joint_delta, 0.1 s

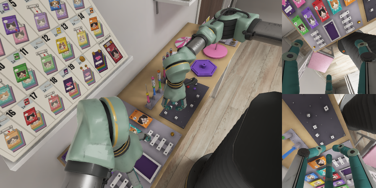R joints 84 21 -93 104 -129 103 111, 457 -39 105, 0 2 -100, -50 87 2, 22, tips 0 -19 147, 17 10 147, -16 9 147. L joints 108 55 -96 118 -114 114 -66, 420 270 257, 0 0 -100, 0 -100 0, 142, tips 0 82 147, 71 -41 147, -71 -41 147. Torso joints 343. Camera 282 303 699, 45 -42 -79, -79 -59 -14

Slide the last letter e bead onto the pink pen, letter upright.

R445495475511448478560500t500500500i500499500m500500500
